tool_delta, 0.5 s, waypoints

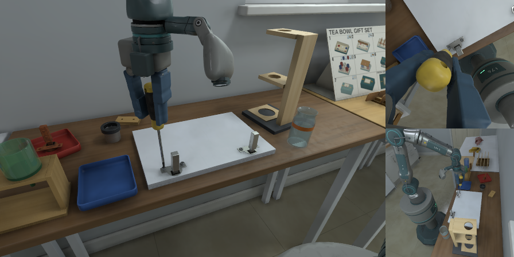R -67 212 380, 0 100 0, 91 0 -42, 30. Base. Camera 378, 0 53 85, 100 -1 0

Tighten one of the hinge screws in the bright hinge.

R500502510501500514491 B500500500
